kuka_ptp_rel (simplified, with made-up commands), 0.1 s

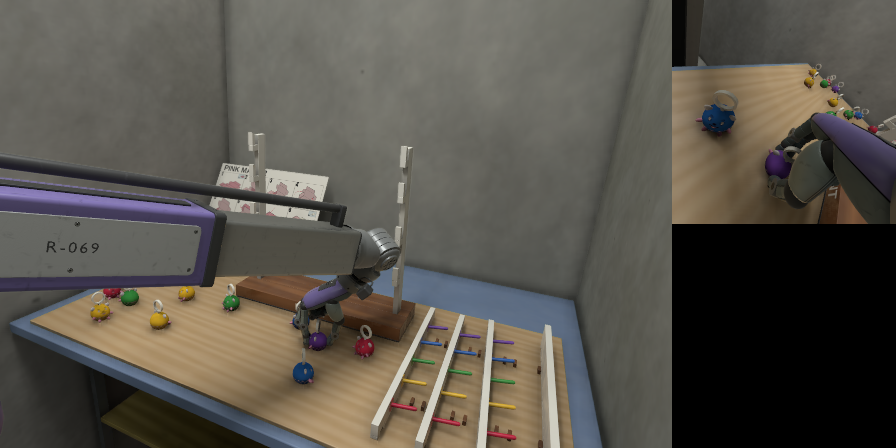R joints 19 75 243 28 -100 -129, 656 -127 32, -3 -1 -100, -33 94 0, 31, tips 14 23 122, 24 69 123, 6 69 123, -8 29 64, -17 31 56. Torso joints 695. Base. Camera 18 -506 515, 84 46 -30, 49 -87 4

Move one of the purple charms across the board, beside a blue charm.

GRIP(16.9)
SET_thumb({thumb_x 0.0, thumb_y -6.0, thumb_z 1.0})
SET_index({index_x -1.0, index_y 4.0, index_z 1.0})
SET_middle({middle_x 0.0, middle_y 3.0, middle_z 0.0})
SET_ring({ring_x -0.8, ring_y -0.3, ring_z 1.1})
